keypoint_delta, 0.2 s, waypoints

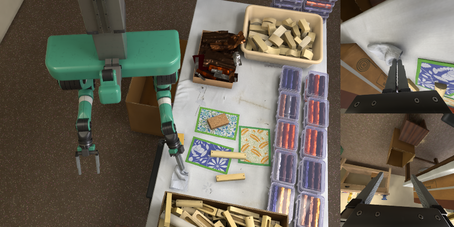R -399 1731 619, 5 71 -70, 100 0 7, 80. L 69 1809 670, 30 78 -55, 39 42 82, 3. Base. Camera 1845, 0 88 48, 100 0 0

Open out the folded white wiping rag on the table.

R500500500 L505509514495501500498505507
